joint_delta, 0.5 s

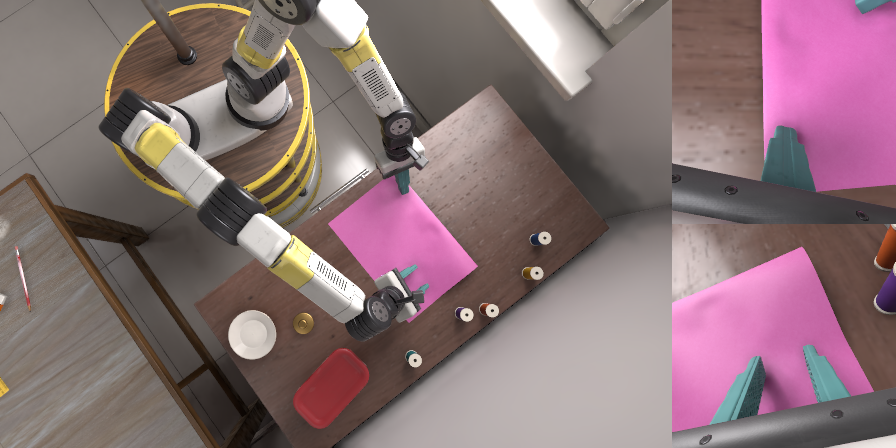R joints -28 64 -5 50 37 61 94, 697 308 18, -6 62 -78, 99 11 0, 44. L joints 22 7 -16 134 47 17 97, 472 378 18, 47 -1 -88, -1 -100 0, 0. Camera 612 124 1188, -11 5 -99, 42 91 0

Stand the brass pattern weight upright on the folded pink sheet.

R507420476563510533484497 L458418440451281604702522
